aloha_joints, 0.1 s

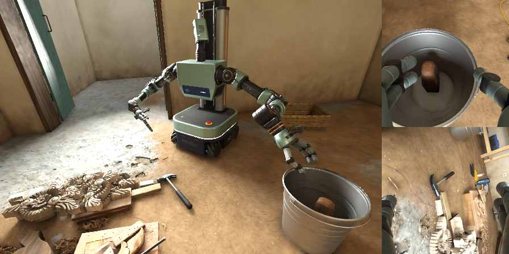R joints -20 61 110 125 -59 -66, 390 -236 258, 19 90 -40, 43 29 86, 126, tips 0 -75 146, 12 74 147, -12 74 147. L joints 13 66 90 16 -88 161, 480 739 366, 17 77 -62, 97 -23 -2, 74, tips 0 46 145, 12 -45 147, -12 -45 146. Torso joints 26. Camera 1156 739 805, -71 -55 -44, -59 80 -5
[0.224, 1.149, 1.566, 0.272, -1.536, 2.808, 0.59, 0.000, 0.046, 0.145, 0.012, -0.045, 0.147, -0.012, -0.045, 0.146, -0.356, 1.072, 1.928, 2.187, -1.022, -1.157, 1.00, 0.000, -0.075, 0.146, 0.012, 0.074, 0.147, -0.012, 0.074, 0.147, 0.026]

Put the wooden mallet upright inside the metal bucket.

[0.227, 1.145, 1.559, 0.268, -1.531, 2.804, 0.59, 0.000, 0.046, 0.145, 0.012, -0.045, 0.147, -0.012, -0.046, 0.146, -0.356, 1.072, 1.928, 2.187, -1.022, -1.157, 1.00, 0.000, -0.075, 0.146, 0.012, 0.074, 0.147, -0.012, 0.074, 0.147, 0.026]
